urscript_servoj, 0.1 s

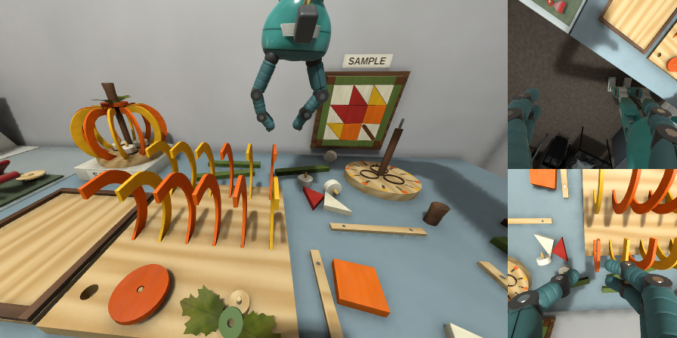R joints 76 66 -51 116 87 -97 2, 434 -210 169, 10 0 -100, 45 89 5, 31, tips 0 -25 145, 12 23 147, -12 24 147. L joints 107 110 -70 124 -61 101 -49, 299 371 316, 0 0 -100, 0 -100 0, 126, tips 0 75 145, 12 -74 147, -12 -74 147. Torso joints 475. Base. Head -25 29. Camera 190 -39 234, 79 -37 -48, -43 -90 0
servoj([1.3281, 1.1522, -0.8917, 2.0244, 1.5163, -1.6938, 0.0381]) # right
rq_move(191) # right
set_thumb([0.000, -0.025, 0.145]) # right
set_index([0.012, 0.023, 0.147]) # right
set_middle([-0.012, 0.024, 0.147]) # right
servoj([1.8674, 1.9242, -1.2259, 2.1617, -1.0628, 1.7690, -0.8553]) # left
rq_move(0) # left
set_thumb([0.000, 0.075, 0.145]) # left
set_index([0.012, -0.074, 0.147]) # left
set_middle([-0.012, -0.074, 0.147]) # left
set_torso([0.475])
set_base([0.000, 0.000, 0.0000])
set_head([-0.4408, 0.4989])

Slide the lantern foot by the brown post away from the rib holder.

servoj([1.2775, 1.2796, -0.8430, 2.0242, 1.5745, -1.6855, -0.0341]) # right
rq_move(182) # right
set_thumb([0.000, -0.028, 0.145]) # right
set_index([0.012, 0.026, 0.147]) # right
set_middle([-0.012, 0.026, 0.147]) # right
servoj([1.8676, 1.9232, -1.2258, 2.1623, -1.0627, 1.7691, -0.8536]) # left
